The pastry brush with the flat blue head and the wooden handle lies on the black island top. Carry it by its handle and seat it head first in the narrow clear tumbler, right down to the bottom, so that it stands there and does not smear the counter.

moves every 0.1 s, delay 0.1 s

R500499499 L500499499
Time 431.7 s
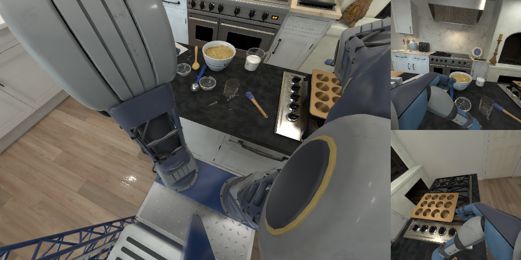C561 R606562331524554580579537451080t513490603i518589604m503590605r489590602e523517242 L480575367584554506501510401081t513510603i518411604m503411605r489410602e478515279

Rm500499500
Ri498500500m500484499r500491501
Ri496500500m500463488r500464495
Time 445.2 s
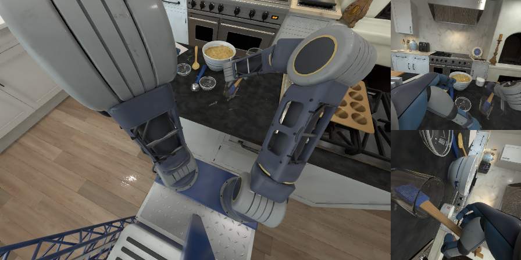C561 R564616399577561519476500597026t513513591i513567592m506536562r492534555e562537306 L480575367584554506501510401081t513510603i518411604m503411605r489410602e478515279

R475486490i500506506e491494495
R469481484i500502502
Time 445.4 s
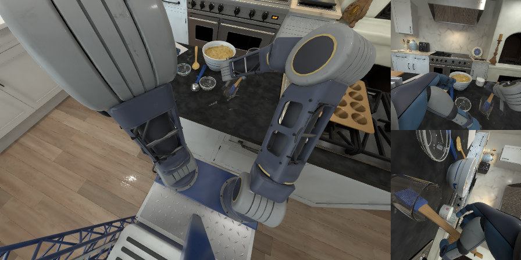C561 R560614398577561519476500597041t513503599i512577601m506536562r492534555e560536305 L480575367584554506501510401081t513510603i518411604m503411605r489410602e478515279

R469476476
R471473471
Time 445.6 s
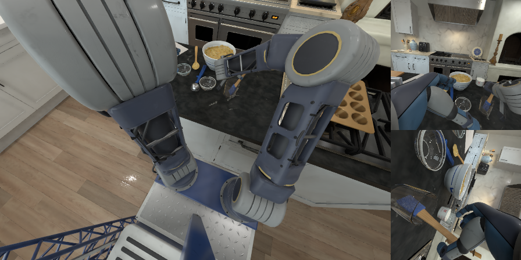C561 R553610394577561519476500597044t513500601i512578602m506536562r492534555e558534303 L480575367584554506501510401081t513510603i518411604m503411605r489410602e478515279

R476475473
R482480478
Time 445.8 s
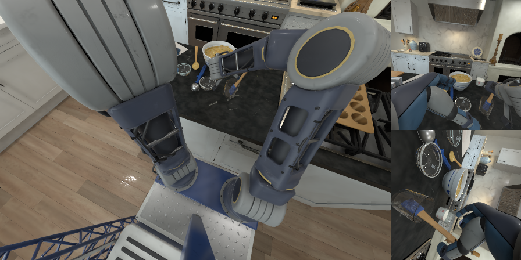C561 R547604387577561519476500597044t513500601i512578602m506536562r492534555e554529297 L480575367584554506501510401081t513510603i518411604m503411605r489410602e478515279

R489487485
R493492491
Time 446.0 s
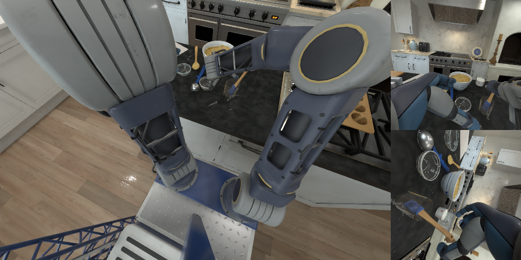C561 R543600383577561519476500597044t513500601i512578602m506536562r492534555e552526292 L480575367584554506501510401081t513510603i518411604m503411605r489410602e478515279

hold
R499498498
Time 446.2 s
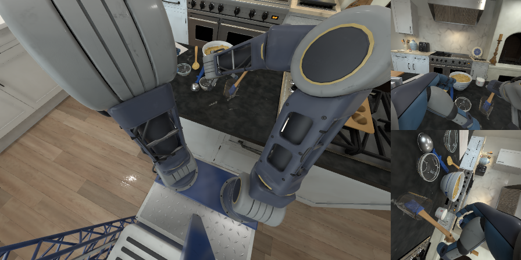C561 R542599382577561519476500597044t513500601i512578602m506536562r492534555e551525291 L480575367584554506501510401081t513510603i518411604m503411605r489410602e478515279

hold
hold
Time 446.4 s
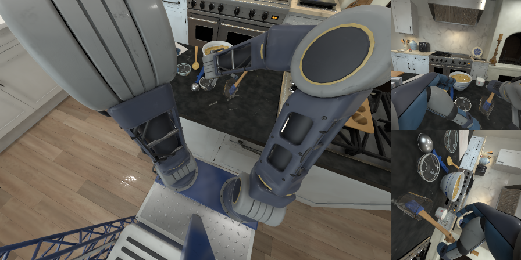C561 R542599382577561519476500597044t513500601i512578602m506536562r492534555e551525290 L480575367584554506501510401081t513510603i518411604m503411605r489410602e478515279

hold
hold
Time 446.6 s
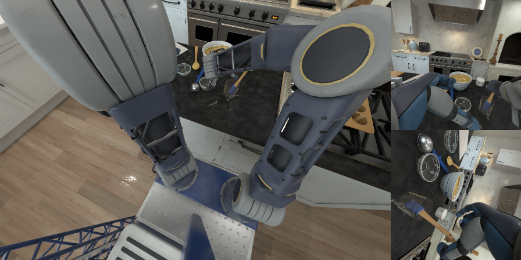C561 R542599382577561519476500597044t513500601i512578602m506536562r492534555e551525290 L480575367584554506501510401081t513510603i518411604m503411605r489410602e478515279

hold
hold
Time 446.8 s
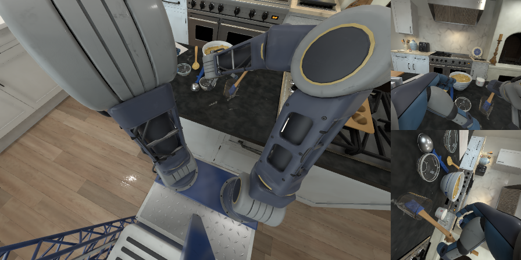C561 R542599382577561519476500597044t513500601i512578602m506536562r492534555e551525290 L480575367584554506501510401081t513510603i518411604m503411605r489410602e478515279

hold
hold
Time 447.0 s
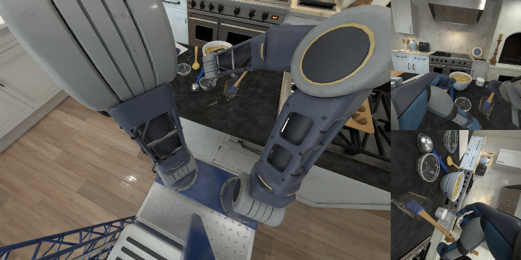C561 R542599382577561519476500597044t513500601i512578602m506536562r492534555e551525290 L480575367584554506501510401081t513510603i518411604m503411605r489410602e478515279

done
